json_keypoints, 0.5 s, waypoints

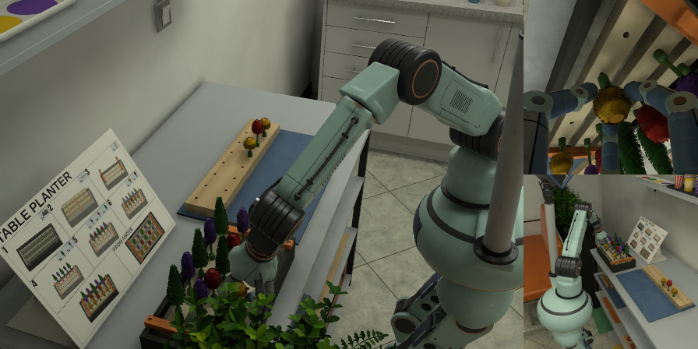R 398 483 116, 34 -9 -94, 94 1 34, 31, tips 0 -23 146, 20 12 146, -21 11 145. Base. Camera 80 1215 981, 28 -76 -59, -94 -34 0
{"arm": {"points": [357.3, 493.6, 228.7, 374.4, 482.9, 107.7, 422.2, 483.6, 125.1], "thumb": [0.0, -23.2, 145.9], "index": [20.3, 11.7, 145.9], "middle": [-20.7, 11.3, 145.5]}, "base": [0.0, 0.0, 0.000]}

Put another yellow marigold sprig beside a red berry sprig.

{"arm": {"points": [357.5, 494.0, 218.7, 371.5, 483.2, 96.6, 425.5, 484.0, 116.3], "thumb": [0.0, -27.1, 146.1], "index": [23.8, 13.7, 145.9], "middle": [-24.0, 13.3, 145.7]}}
